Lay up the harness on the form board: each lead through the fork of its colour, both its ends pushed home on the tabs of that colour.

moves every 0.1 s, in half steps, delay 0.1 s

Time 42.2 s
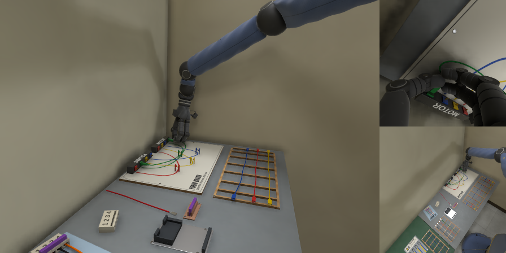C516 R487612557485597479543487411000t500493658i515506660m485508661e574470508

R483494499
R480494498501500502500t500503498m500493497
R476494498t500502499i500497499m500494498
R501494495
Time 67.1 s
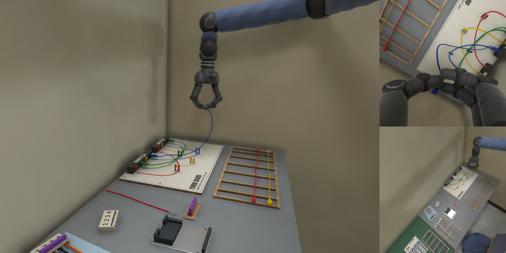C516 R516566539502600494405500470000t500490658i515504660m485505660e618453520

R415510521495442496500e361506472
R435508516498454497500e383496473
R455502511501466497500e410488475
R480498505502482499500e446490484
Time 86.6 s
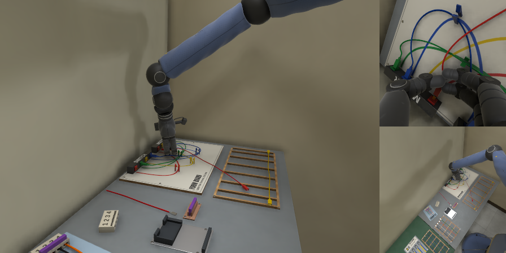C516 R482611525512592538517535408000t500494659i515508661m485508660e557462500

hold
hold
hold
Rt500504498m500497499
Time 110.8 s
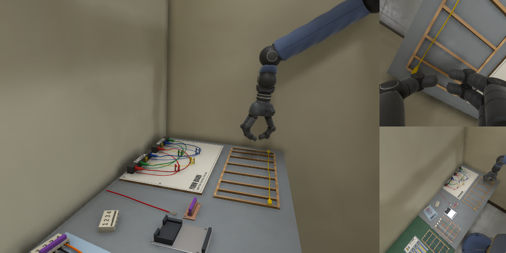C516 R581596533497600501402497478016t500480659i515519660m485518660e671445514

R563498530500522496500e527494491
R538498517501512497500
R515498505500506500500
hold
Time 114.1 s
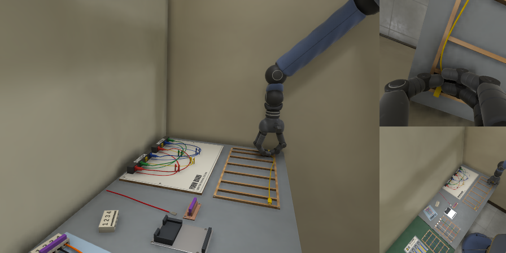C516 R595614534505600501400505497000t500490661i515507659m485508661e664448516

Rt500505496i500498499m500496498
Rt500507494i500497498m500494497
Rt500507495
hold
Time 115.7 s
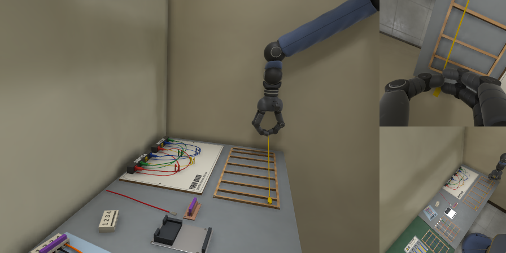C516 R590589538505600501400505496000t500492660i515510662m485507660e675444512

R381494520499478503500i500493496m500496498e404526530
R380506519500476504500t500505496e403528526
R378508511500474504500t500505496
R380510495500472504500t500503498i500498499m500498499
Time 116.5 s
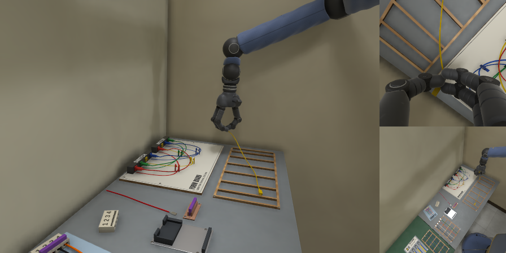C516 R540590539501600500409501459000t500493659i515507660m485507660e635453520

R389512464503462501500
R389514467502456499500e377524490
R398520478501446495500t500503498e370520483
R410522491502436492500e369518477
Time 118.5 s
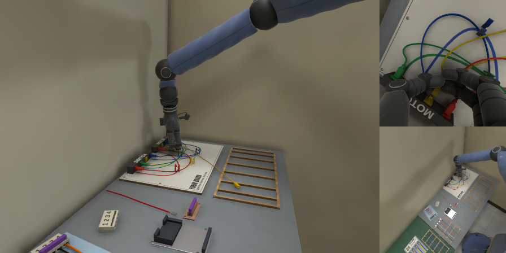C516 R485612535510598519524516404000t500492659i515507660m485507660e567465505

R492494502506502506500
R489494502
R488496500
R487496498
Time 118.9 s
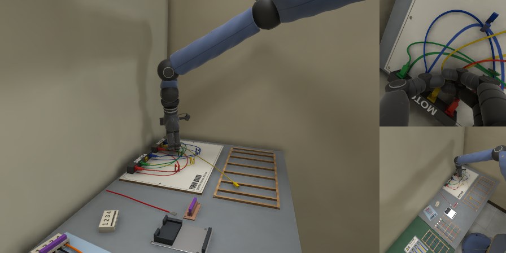C516 R483611536507597524523522405000t500492659i515507660m485507660e568465506

R486494499t500503498i500497499m500496498
R481494500t500504497i500497498
R481494500
R481494500t500504497i500496498m500494497
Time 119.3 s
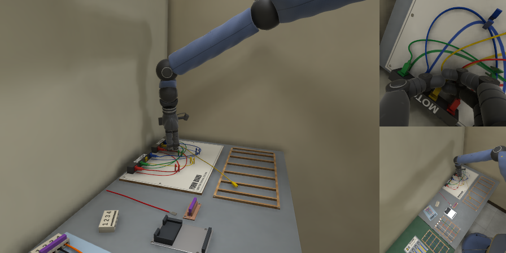C516 R482611537507597524523522405000t500493659i515507660m485509661e567466505

R481494500t500502499i500497499m500496498
R477494500
R472494500501500502500
R468494501
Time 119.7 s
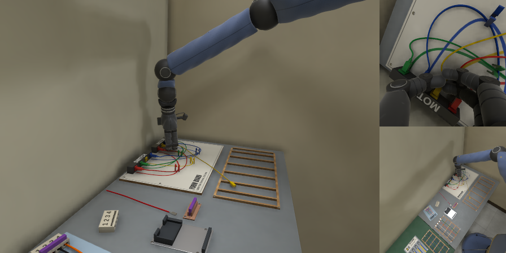C516 R481611537507597524523522405000t500494658i515507660m485510661e565466504

R501498497500500500500
R501496495
hold
Rm500495498
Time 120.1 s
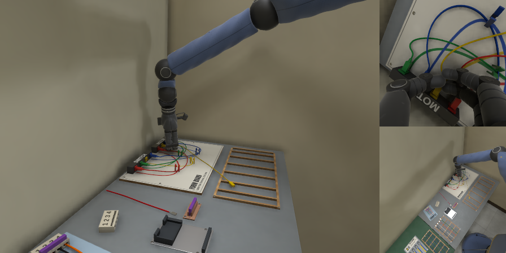C516 R481611537507597524524522405000t500494658i515507660m485509661e565466504

hold
hold
R497494495495502503500
R500494496489502505500t500499499i500501499m500498498
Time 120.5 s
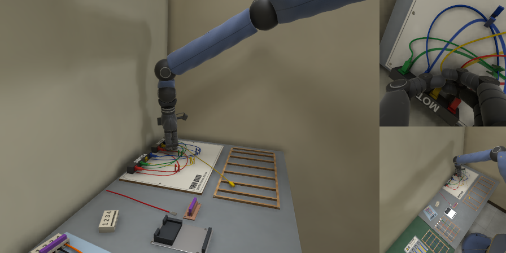C516 R481611537507597524523522405000t500494658i515507660m485509661e566466505

R503494498487500506500t500492500i500507500m500505499
R503494498489498505500t500488500i500511500m500509499
R503494498492500502500t500487501i500511500m500510500
Ri500507500
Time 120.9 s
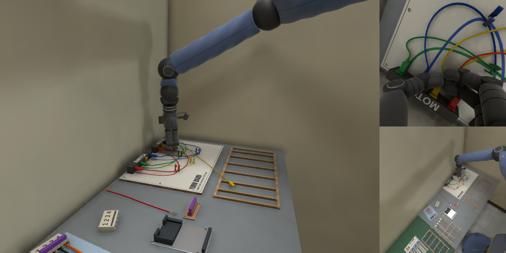C516 R481611536504599516523515404002t500487658i515512660m485512660e569466506

Rt500497500
hold
hold
hold
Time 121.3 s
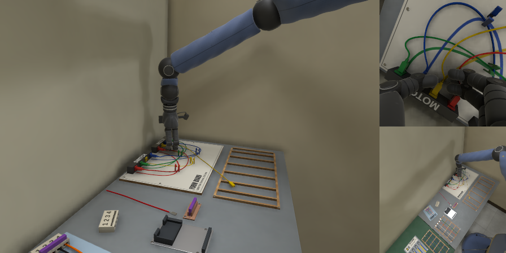C516 R481611536504599514522513403016t500480658i515518660m485519660e570466507

R503496498
R504496500
hold
hold
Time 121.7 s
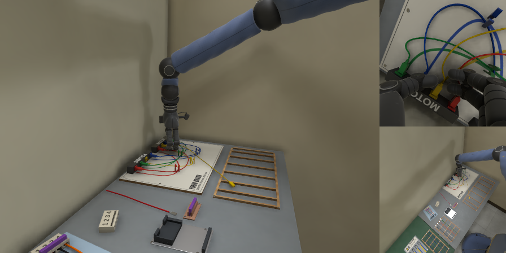C516 R482611537504599514522513403016t500480658i515519660m485519660e570466507

hold
R502476496
R504454491500498500500
R511430479500492500500
R519418465500482500500
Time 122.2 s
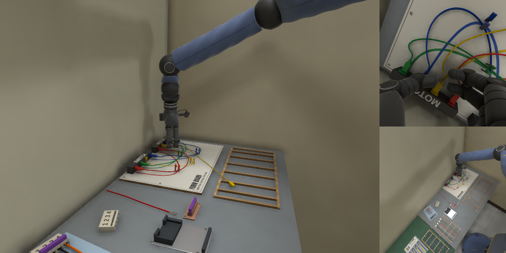C516 R482607536504599514523513403016t500480658i515519660m485519660e572464508

R538434447497466499500
R552462431496452500500e561476524
R558486425495444499500e561482519
R557496424496444498500
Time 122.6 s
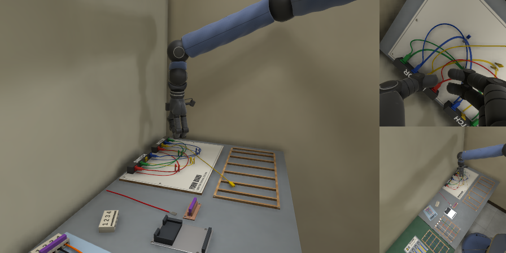C516 R489594526500599514545512412016t500480658i515519660m485519660e586456514

R557502424496444498500
R558502425495444499500
R559500427495444499500
R559500424496444498500
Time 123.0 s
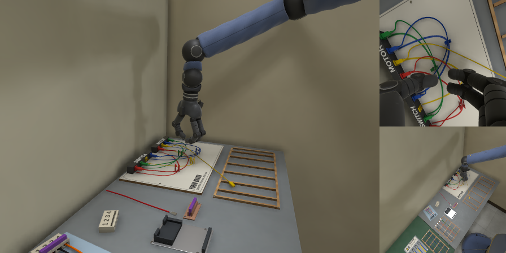C516 R500594510496599510578509438016t500480658i515519660m485519660e598454517

R558500425496444498500
R558502425495444496500
R559502427495444496500
R556500426498444497500
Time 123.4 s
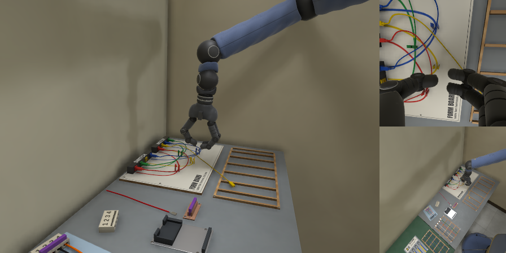C516 R513595495495600505597507475016t500480658i515519660m485519660e608455519

R556500426498446497500
R555500425497444495500
R556500426499444494500e507496503
R556500426500446496500
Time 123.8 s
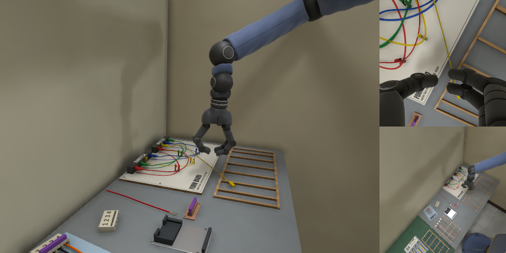C516 R525595479496600502598504518016t500480658i515519660m485519660e613455519

R553500428500448496500
R549500435500452496500
R538498451498462497500
R526498466499474498500
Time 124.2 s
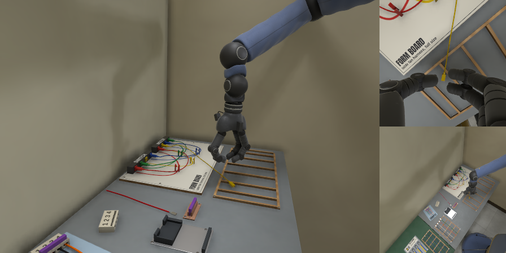C516 R536596464499600501584501554016t500480658i515519660m485519660e613455519

R516498481
R506498491
R501498497499500498500
hold
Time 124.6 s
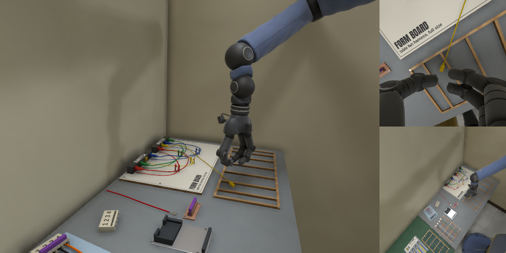C516 R540596460500600500577500564016t500480658i515519660m485519660e613455519

R500496500500500500500
R500500500
R498514504501498502500
R495534510500496500500
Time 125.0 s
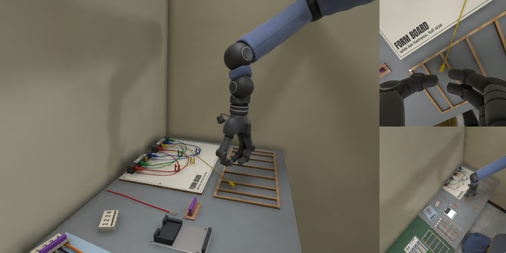C516 R540596460500600500577500564016t500480658i515519660m485519660e613456519

R491558520500494500500e474512495
R488572523501494502500e465514493
R491564517501496502500
R500546507
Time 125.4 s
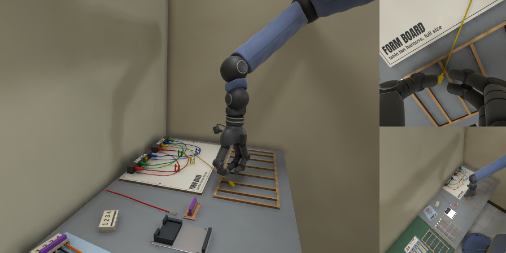C516 R537608464500600500574500567016t500480658i515519660m485519660e607458519

R503522501501498502500
hold
hold
R501500497t500505500i500496500m500497501
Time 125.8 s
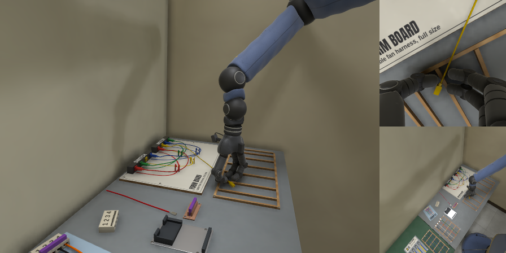C516 R537615465500600500573500568016t500480658i515519660m485518659e604460518

R500500496t500506500i500495500m500496501
Ri500495500
Rt500499500i500495500m500496501
Ri500495500
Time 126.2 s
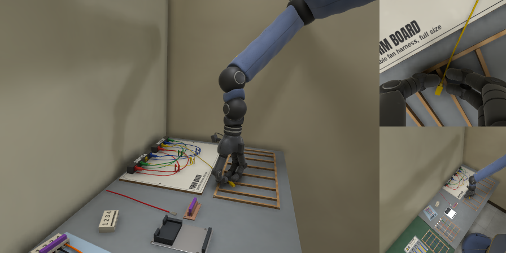C516 R537615465500600500573500568010t500483659i515515660m485516659e604460518

Ri500495500m500496501
Ri500495500m500497502
Ri500495500m500497502
Ri500495500m500497502
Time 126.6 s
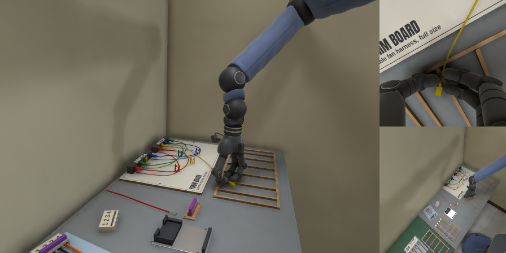C516 R537615465500600500573500568006t500482659i515509660m485512658e604460518

Ri500495500m500497502
Ri500499500m500496501
hold
Ri500500499m500496501
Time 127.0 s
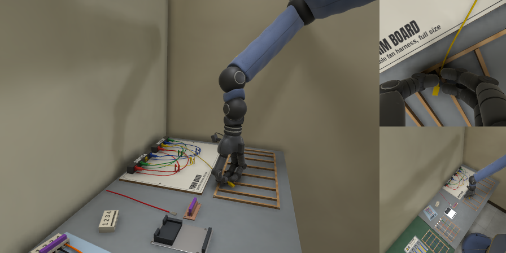C516 R537615465500600500573500568003t500482659i515505661m485508659e604460518

hold
Rm500497502
Rt500504499i500498499m500502501
Rt500506498i500496498m500501500
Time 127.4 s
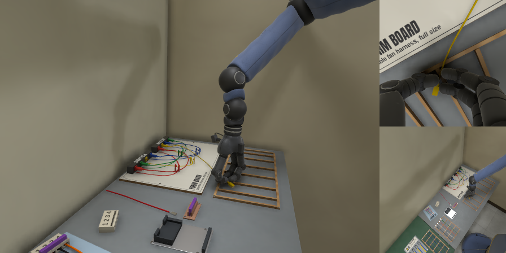C516 R537615465500600500573500568001t500482659i515506661m485504658e604460518

Rt500507497i500494497m500500499
Rm500499500
hold
R503496498
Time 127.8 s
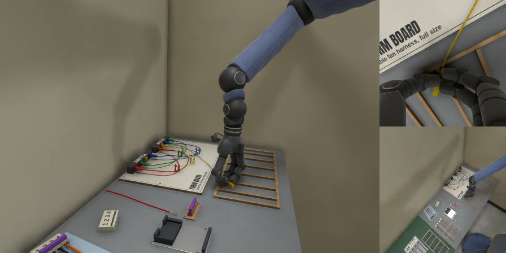C516 R537615465500600500573500568000t500483659i515507661m485504658e604460518

Rt500506497
hold
R502494499
hold
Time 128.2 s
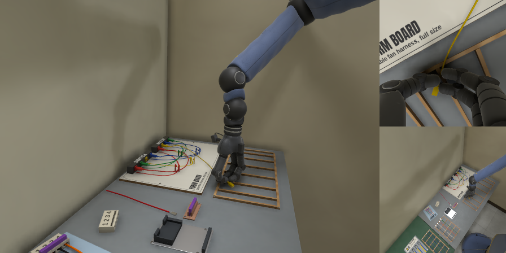C516 R537615465500600500573500568000t500483659i515507661m485503658e604460518

hold
R502494496
R502492496
hold
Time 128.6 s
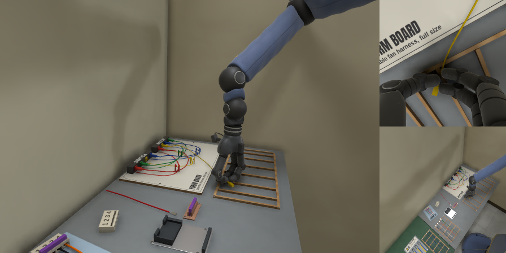C516 R537615465500600500573500568000t500484659i515507661m485503658e604460518

R502492499
R502492499
hold
Rt500503499i500497499m500499500
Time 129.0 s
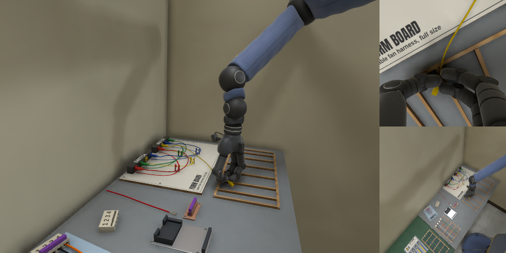C516 R537614465500600500573500568000t500486658i515504660m485504659e604459518

Rt500501500m500500501
hold
Rm500499500
hold
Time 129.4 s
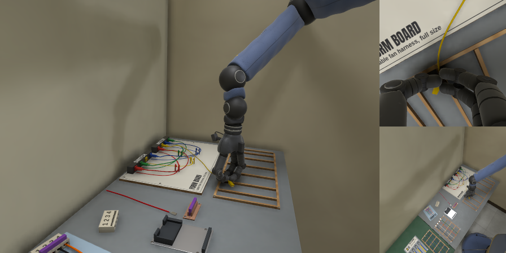C516 R537614465500600500573500568000t500487658i515503660m485504660e605459518

Rt500502499
R501496497
hold
hold
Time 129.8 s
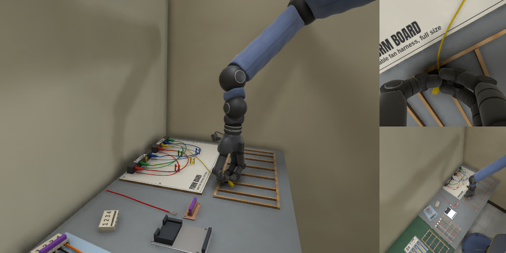C516 R537614465500600500573500568000t500487658i515503660m485504660e604459518

R499478498500502500500i500498499
R496456498500508500500
R483434499500526500500t500502499
R467418504499544498500t500503499m500498499
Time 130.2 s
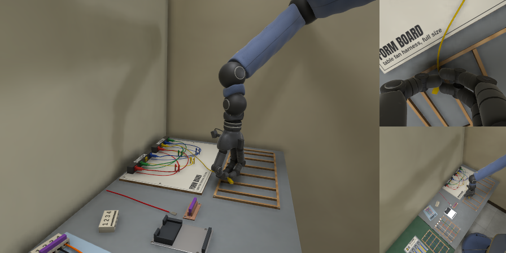C516 R536610465499600500575500566000t500487658i515503660m485504660e606458518

R455408506499558498500i500497499
R449406508499566498500e493478500
R449410508499568498500t500504498i500496498m500497498e488476500
R447416509499568498500e483478499
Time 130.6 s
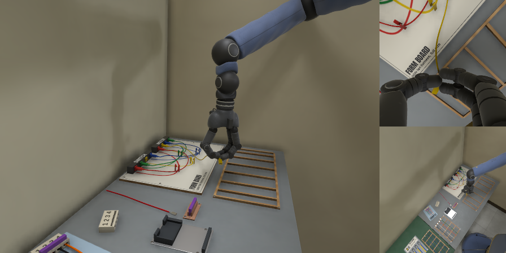C516 R527591466500600500595500531000t500487658i515503660m485504660e608454519

R447432509499568498500
R449448508499568498500
R450464507500568500500
R450476509500568500500
